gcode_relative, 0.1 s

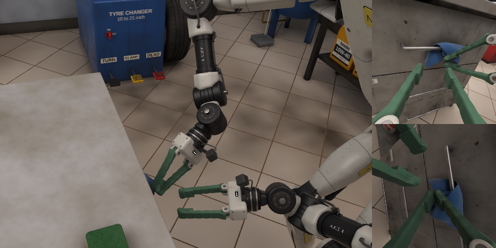R 630 -153 698, 76 35 -54, 58 1 82, 2. L 581 -80 704, 89 -41 -21, -42 -91 0, 50. Camera 879 486 1487, -34 -70 -63, -92 38 8

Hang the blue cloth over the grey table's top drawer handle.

T1 G91 G1 X0.0 Y0.0 Z0.0 A0.0 B0.0 C0.0 S22.0
